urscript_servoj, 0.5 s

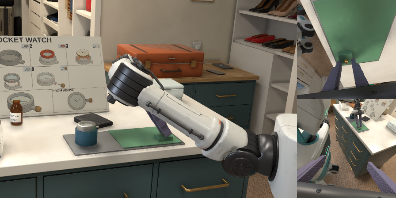R joints 127 63 -66 101 -28 93 -18, 274 -155 290, -1 75 -66, 100 0 -3, 128. L joints 19 121 -26 95 -27 72 104, 386 445 41, 29 -50 -82, 87 50 0, 30. Torso joints 204. Base. Camera -938 374 527, 96 9 -28, 12 -99 7
servoj([2.2109, 1.0940, -1.1493, 1.7706, -0.4886, 1.6262, -0.3088]) # right
rq_move(0) # right
servoj([0.3234, 2.1067, -0.4530, 1.6605, -0.4775, 1.2622, 1.8199]) # left
rq_move(196) # left
set_torso([0.204])
set_base([0.000, 0.000, 0.0000])

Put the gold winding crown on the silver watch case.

servoj([2.2110, 1.0925, -1.1496, 1.7693, -0.4891, 1.6264, -0.3086]) # right
servoj([0.3167, 2.1058, -0.4497, 1.6604, -0.4807, 1.2620, 1.8221]) # left
rq_move(255) # left
set_base([0.000, 0.000, -0.0002])
